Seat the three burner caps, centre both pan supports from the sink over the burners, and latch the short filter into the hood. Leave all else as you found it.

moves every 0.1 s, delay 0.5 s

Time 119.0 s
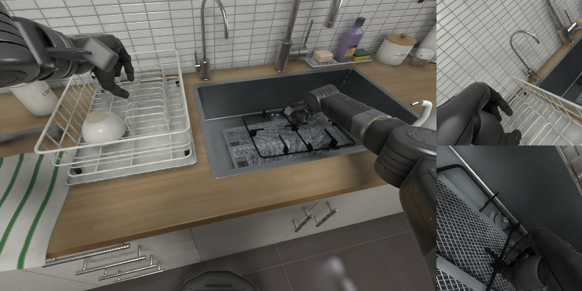C549 R582637403522597498480506598000t515542624i517555625m503555626r487554622l472551609e589567306 L453552343505594535487535407014t515474624i515433625m507457574r490460566l478460559e375535276 E500545

R498483499
R498478498
R495475496t503539475i497472485m499484491r500499500e509485499
R491471493e512483497
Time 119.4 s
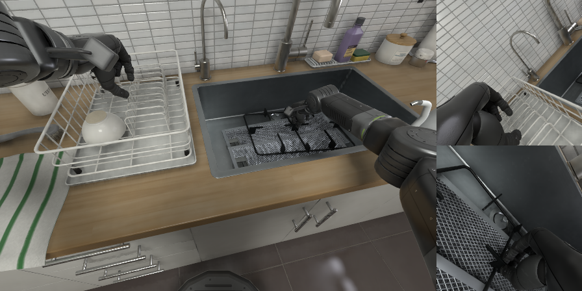C549 R583637403523597498480506598000t517542624i522555626m506554626r488551620l472550609e589567306 L453552343505594535487535407014t515474624i515433625m507457574r490460566l478460559e375535276 E500545

R485467490501500500500e514482496
R481464488502500501500e515481494
R477460486502500501500e514479493
R474454484502500501500e512478494
